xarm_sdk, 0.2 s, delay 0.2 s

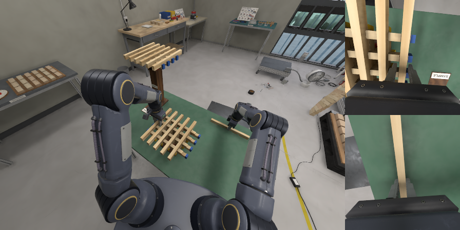R 636 -320 21, 0 0 -100, -91 41 0, 18. L 477 198 166, 0 0 -100, 41 91 0, 30. Base. Camera 50 15 771, 64 13 -76, 20 -98 0
right.set_servo_cartesian([636.4, -320.0, 21.1, -179.9, 0.3, -114.3])
right.set_gripper_position(137)
left.set_servo_cartesian([477.2, 198.4, 166.0, 180.0, 0.1, 156.0])
left.set_gripper_position(234)
base.move(0.0, 0.0, 0.0)

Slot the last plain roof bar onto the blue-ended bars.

right.set_servo_cartesian([636.5, -319.6, 33.8, -179.9, 0.3, -114.3])
right.set_gripper_position(2)
left.set_servo_cartesian([477.3, 198.7, 177.2, 180.0, 0.1, 156.0])
base.move(0.1, -0.1, 0.0)
